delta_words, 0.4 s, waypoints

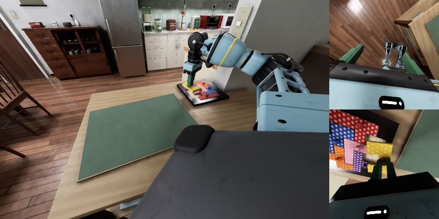R 143 304 554, -1 100 -1, -64 -2 -77, 14. L -313 107 -165, 0 100 0, 57 0 82, 110. Base. Head -55 42. Camera 394, 0 67 74, 100 0 0

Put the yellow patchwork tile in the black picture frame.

R right 22 down 18 away 10 cw 11 close 14 B500500500
